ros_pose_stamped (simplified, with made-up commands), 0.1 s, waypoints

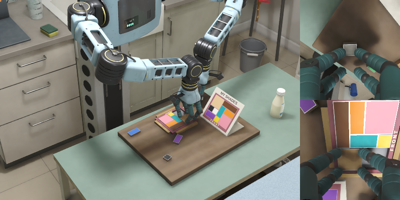R 436 -48 48, 0 -1 -100, -99 14 0, 25, tips 18 -20 131, 19 21 131, -19 21 131, -19 -21 131. L 372 79 44, -9 -5 -100, 54 -84 0, 13, tips 19 14 131, 19 -14 131, -19 -14 131, -19 15 131. Base. Camera 1294 -1113 1154, -56 56 -61, 71 71 0
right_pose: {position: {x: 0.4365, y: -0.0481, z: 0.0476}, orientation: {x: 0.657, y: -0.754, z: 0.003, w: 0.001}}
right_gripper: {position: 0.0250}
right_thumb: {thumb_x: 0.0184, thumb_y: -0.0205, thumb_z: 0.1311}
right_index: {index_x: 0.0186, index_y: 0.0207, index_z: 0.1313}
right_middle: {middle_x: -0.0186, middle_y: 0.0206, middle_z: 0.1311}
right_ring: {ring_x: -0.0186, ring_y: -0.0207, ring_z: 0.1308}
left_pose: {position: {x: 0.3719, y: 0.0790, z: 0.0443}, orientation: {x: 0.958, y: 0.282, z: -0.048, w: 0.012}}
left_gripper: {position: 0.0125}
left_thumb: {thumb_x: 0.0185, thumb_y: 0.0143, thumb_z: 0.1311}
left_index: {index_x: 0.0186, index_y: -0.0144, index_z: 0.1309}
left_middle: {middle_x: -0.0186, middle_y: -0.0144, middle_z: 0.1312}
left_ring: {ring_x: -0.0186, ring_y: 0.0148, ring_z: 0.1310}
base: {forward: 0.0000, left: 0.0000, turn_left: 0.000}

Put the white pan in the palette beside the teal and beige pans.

right_pose: {position: {x: 0.4365, y: -0.0481, z: 0.0496}, orientation: {x: 0.659, y: -0.752, z: 0.002, w: -0.001}}
right_gripper: {position: 0.0100}
right_thumb: {thumb_x: 0.0184, thumb_y: -0.0175, thumb_z: 0.1296}
right_index: {index_x: 0.0186, index_y: 0.0157, index_z: 0.1293}
right_middle: {middle_x: -0.0186, middle_y: 0.0156, middle_z: 0.1291}
right_ring: {ring_x: -0.0186, ring_y: -0.0162, ring_z: 0.1293}
left_pose: {position: {x: 0.3720, y: 0.0790, z: 0.0442}, orientation: {x: 0.958, y: 0.282, z: -0.049, w: 0.012}}
left_gripper: {position: 0.0023}
left_thumb: {thumb_x: 0.0185, thumb_y: 0.0093, thumb_z: 0.1311}
left_index: {index_x: 0.0186, index_y: -0.0094, index_z: 0.1310}
left_middle: {middle_x: -0.0186, middle_y: -0.0094, middle_z: 0.1312}
left_ring: {ring_x: -0.0186, ring_y: 0.0098, ring_z: 0.1310}
